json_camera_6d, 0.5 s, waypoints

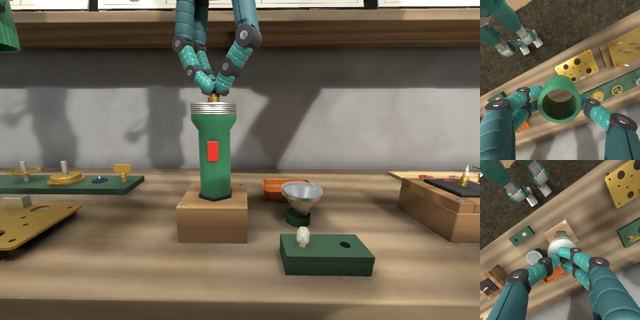R -26 -89 241, -1 97 24, -86 -14 50, 0, tips 0 -8 145, 12 4 146, -12 8 147. L -239 -143 184, 0 97 24, -85 -13 51, 51, tips 0 35 145, 12 -33 147, -12 -33 146. Base. Head 0 14. Camera 153, 0 -97 -24
{"right": {"position": [-0.026, -0.089, 0.241], "rotation": [-0.513, 0.200, -0.835, -0.858, -0.135, 0.495], "gripper": 0.000, "thumb": [0.000, -0.008, 0.145], "index": [0.012, 0.004, 0.146], "middle": [-0.012, 0.008, 0.147]}, "left": {"position": [-0.239, -0.143, 0.184], "rotation": [-0.522, 0.206, -0.828, -0.853, -0.125, 0.507], "gripper": 0.051, "thumb": [0.000, 0.035, 0.145], "index": [0.012, -0.033, 0.147], "middle": [-0.012, -0.033, 0.146]}, "base": [0.000, 0.000, 0.000], "head": [-0.001, 0.244]}

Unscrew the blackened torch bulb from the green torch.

{"right": {"position": [-0.026, -0.090, 0.246], "rotation": [0.587, 0.197, -0.786, -0.810, 0.129, -0.572], "gripper": 0.000, "thumb": [0.000, -0.001, 0.142], "index": [0.012, 0.000, 0.144], "middle": [-0.012, 0.000, 0.144]}, "left": {"position": [-0.239, -0.143, 0.184], "rotation": [-0.522, 0.205, -0.828, -0.853, -0.125, 0.507], "gripper": 0.036, "thumb": [0.000, 0.012, 0.140], "index": [0.012, -0.016, 0.143], "middle": [-0.012, -0.016, 0.143]}, "base": [0.000, 0.000, 0.000], "head": [-0.001, 0.243]}
